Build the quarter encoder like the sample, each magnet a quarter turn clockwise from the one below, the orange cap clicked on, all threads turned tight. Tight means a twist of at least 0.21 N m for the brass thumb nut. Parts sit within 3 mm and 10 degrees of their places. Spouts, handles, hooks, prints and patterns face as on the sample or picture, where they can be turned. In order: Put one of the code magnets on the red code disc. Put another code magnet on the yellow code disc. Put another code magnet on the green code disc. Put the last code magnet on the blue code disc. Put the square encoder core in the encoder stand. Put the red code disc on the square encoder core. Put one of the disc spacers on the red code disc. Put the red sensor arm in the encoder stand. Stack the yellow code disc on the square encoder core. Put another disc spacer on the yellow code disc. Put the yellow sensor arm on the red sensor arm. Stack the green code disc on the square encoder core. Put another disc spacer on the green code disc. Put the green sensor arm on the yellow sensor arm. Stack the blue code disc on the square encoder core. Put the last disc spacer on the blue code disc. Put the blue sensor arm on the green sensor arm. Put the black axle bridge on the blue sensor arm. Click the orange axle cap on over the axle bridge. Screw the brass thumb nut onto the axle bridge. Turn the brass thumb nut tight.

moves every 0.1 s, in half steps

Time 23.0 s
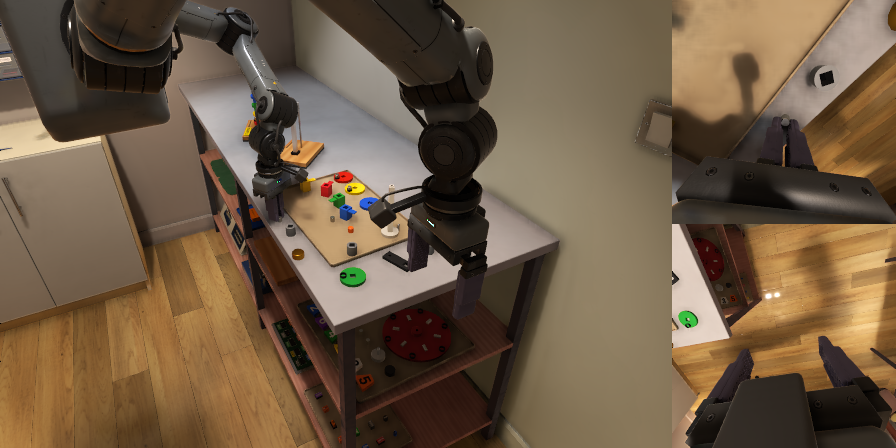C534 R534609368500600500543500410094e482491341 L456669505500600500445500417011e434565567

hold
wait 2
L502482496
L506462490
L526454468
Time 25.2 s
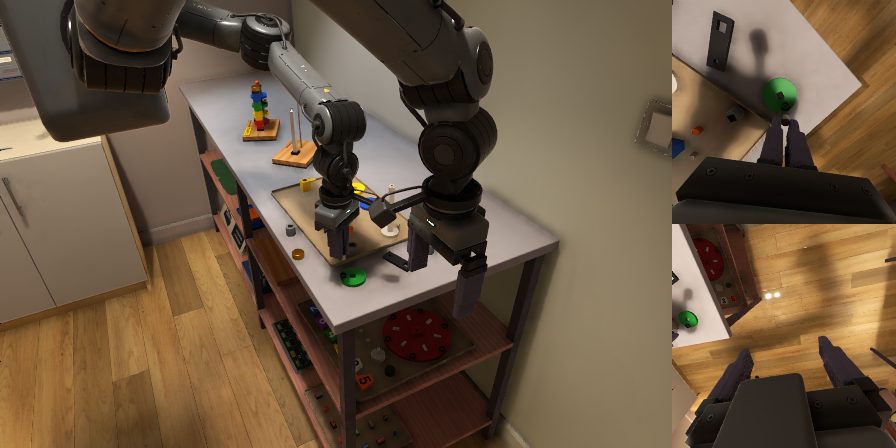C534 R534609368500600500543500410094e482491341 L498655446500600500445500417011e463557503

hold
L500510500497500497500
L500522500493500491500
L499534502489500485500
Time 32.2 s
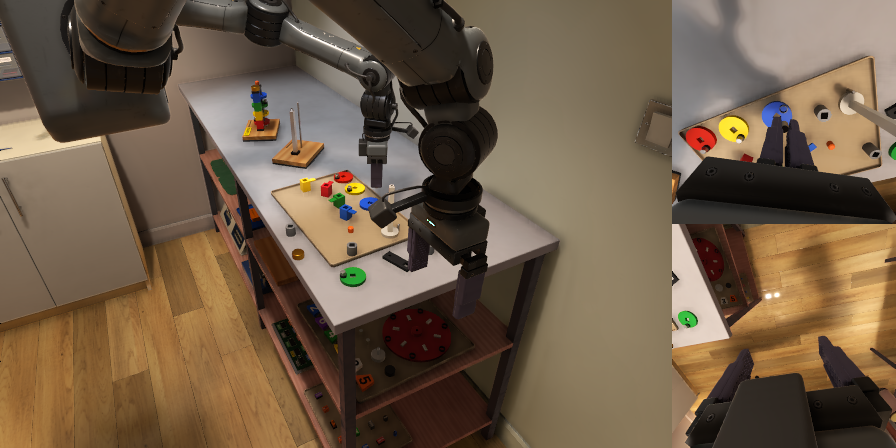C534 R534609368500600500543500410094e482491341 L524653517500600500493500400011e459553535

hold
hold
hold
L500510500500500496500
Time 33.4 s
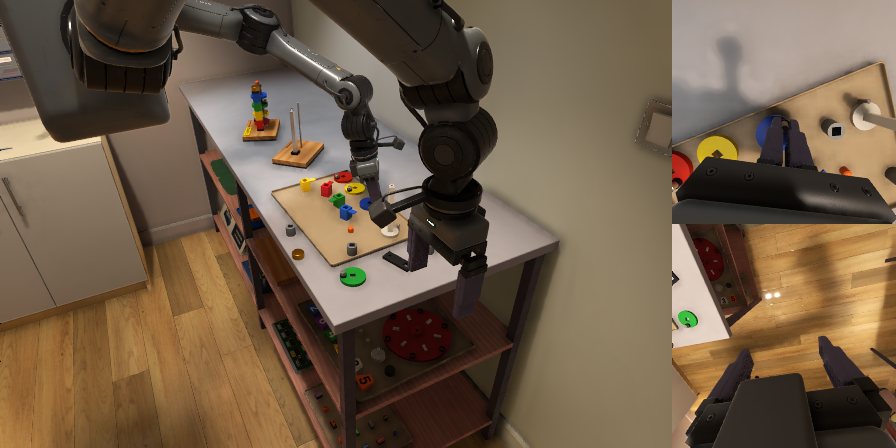C534 R534609368500600500543500410094e482491341 L523665517523597498493500400011e451560548

L495504502499500502500
L499504502502500516500
L503504499503500529500
L505504498503500529500
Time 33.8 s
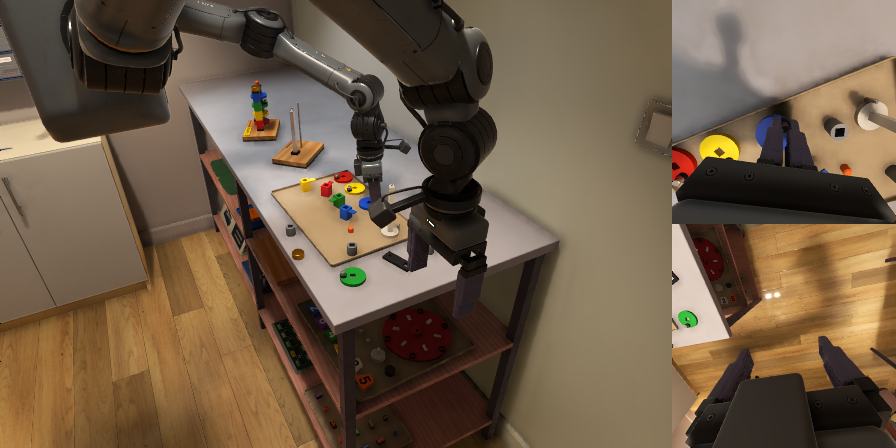C534 R534609368500600500543500410094e482491341 L524666517508600499493499400011e455561540

L503504499502500522500
L498502499501500513500
hold
hold
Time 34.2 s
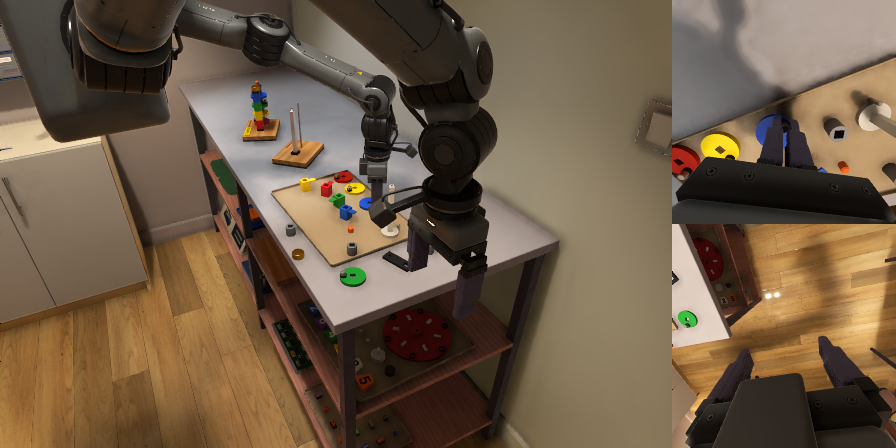C534 R534609368500600500543500410094e482491341 L524666517500600500493500400011e459562527

hold
hold
L502500501500500500510
hold
hold
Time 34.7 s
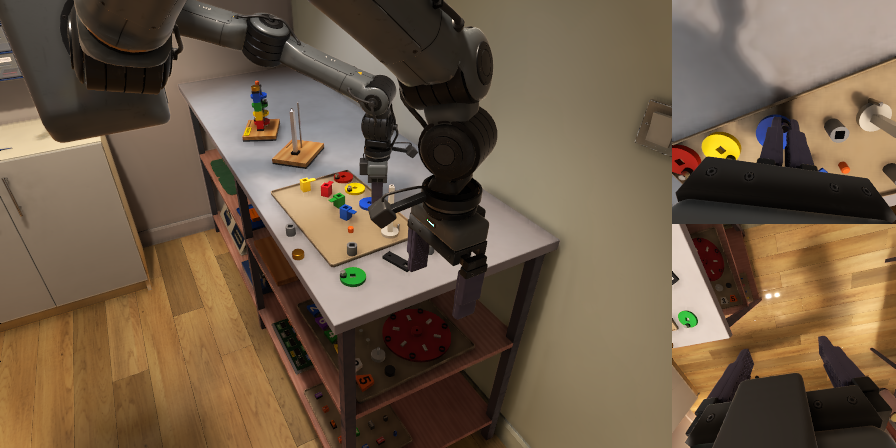C534 R534609368500600500543500410094e482491341 L524666517500600500493500400014e459562527

hold
hold
hold
L501484498
L500462496
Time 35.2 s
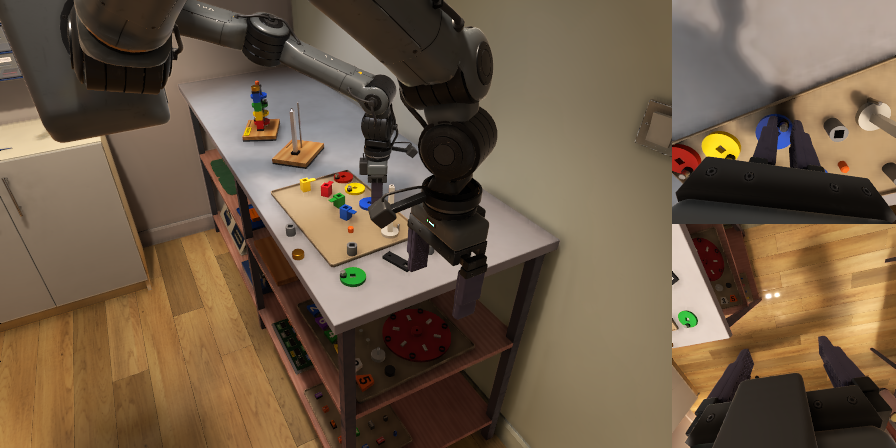C534 R534609368500600500543500410094e482491341 L524665516500600500493500400021e459561528

L504436491501498498500
L506418481500496496500
L510414465499496493500
L512420451499494491503
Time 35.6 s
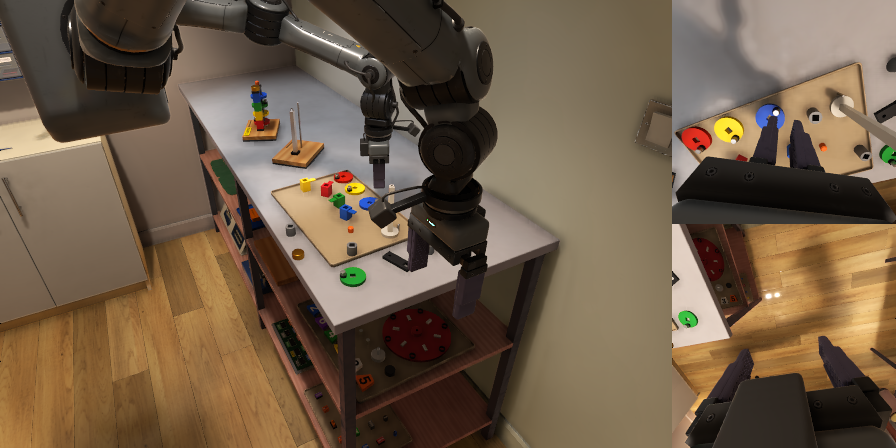C534 R534609368500600500543500410094e482491341 L525648512504600500495500400021e459551537

L514432434500492489500
L518444425499490487500
L520454420500490485500
L520464420500490485500
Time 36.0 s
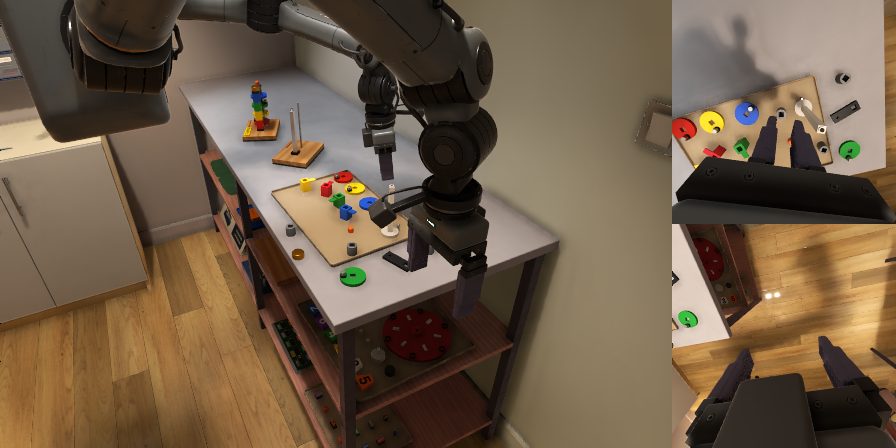C534 R534609368500600500543500410094e482491341 L529635496514599500502500400024e461546535

L516474435500492489500
L510484459501494492500
L506492481
hold
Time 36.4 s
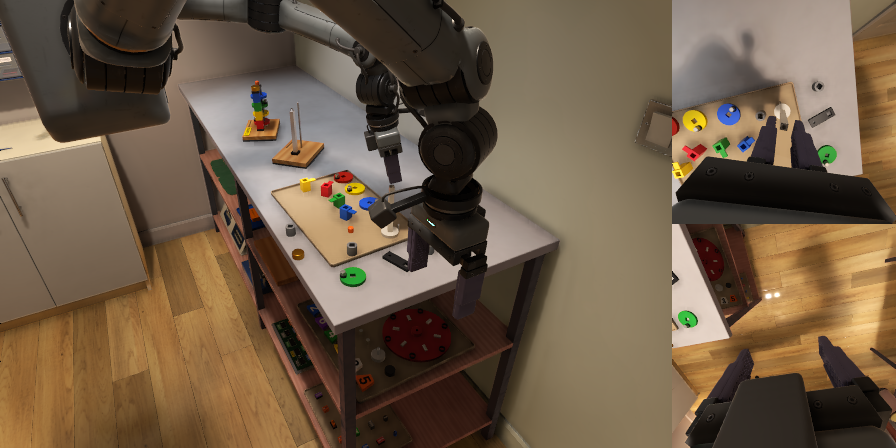C534 R534609368500600500543500410094e482491341 L531631486521598502507500400024e463545530

hold
hold
L501516498
L501532498
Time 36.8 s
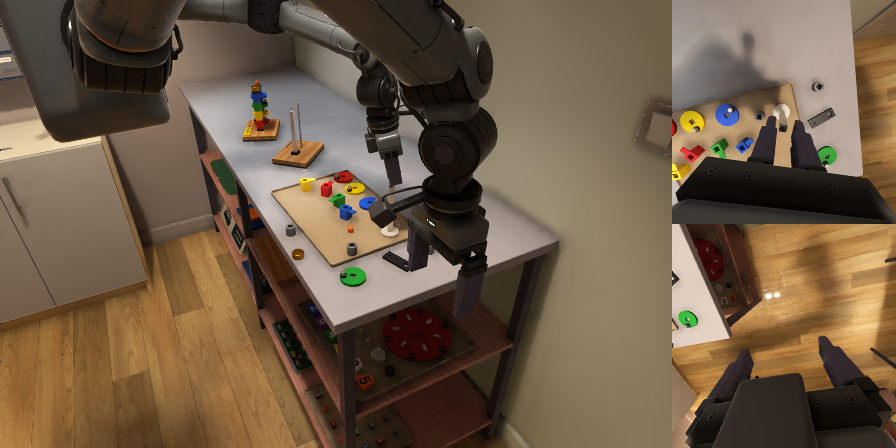C534 R534609368500600500543500410094e482491341 L531633486520598501507500400024e463546529

L500546500
L501552503498498499500
L500544500
L500528500
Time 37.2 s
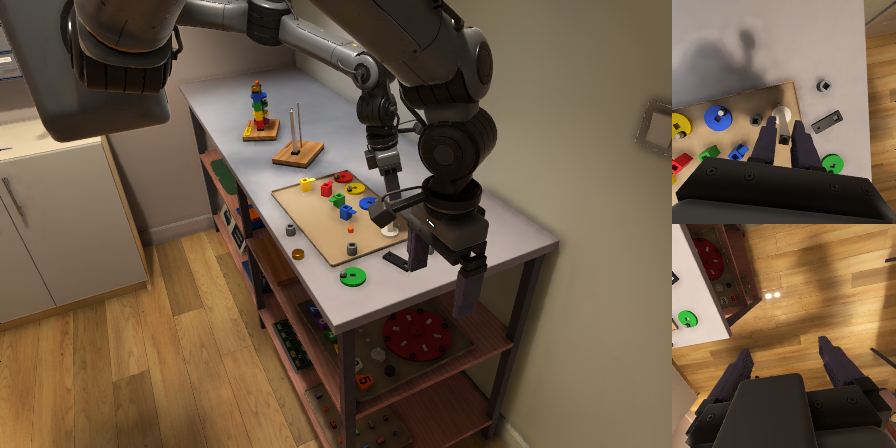C534 R534609368500600500543500410094e482491341 L531643486521598501508499400024e462551528

L500512500
hold
L500500500
L500500500500500500477
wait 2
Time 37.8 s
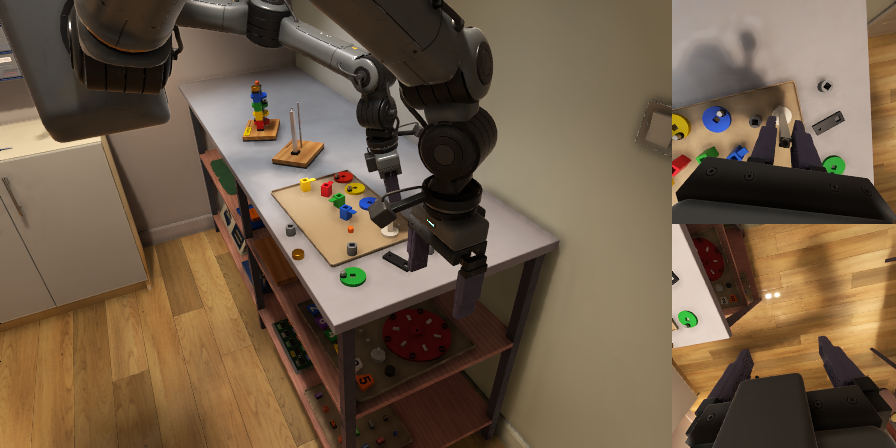C534 R534609368500600500543500410094e482491341 L532644486521598501508499400024e462552527

hold
hold
hold
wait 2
L499482502
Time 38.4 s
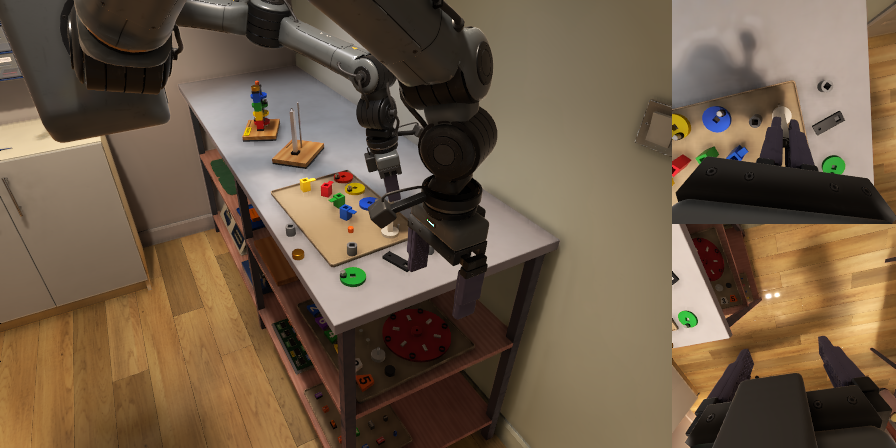C534 R534609368500600500543500410094e482491341 L531644486521598501508499400011e462552527

L494462509500502500500
L484448534500504500500
L469446561500506500500
L460454577500508500500
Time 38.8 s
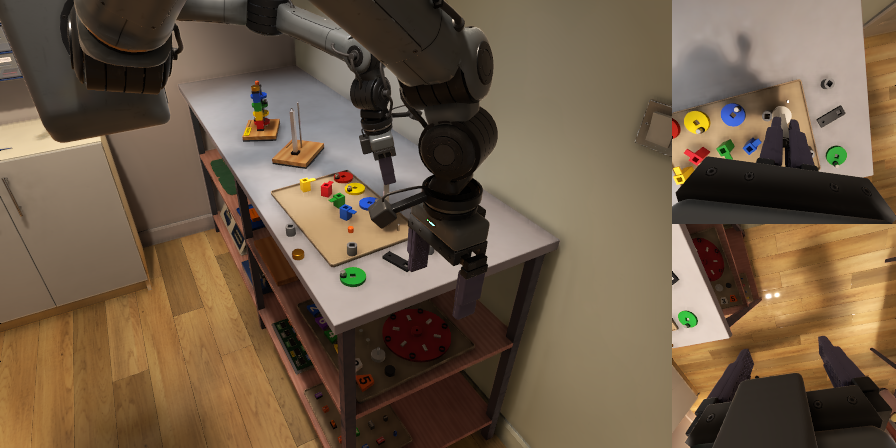C534 R534609368500600500543500410094e482491341 L529635491521598501505499400011e460546539

L454466585501508503500
L454470587499508502500
L454472587500508500500
L454474587500508500500
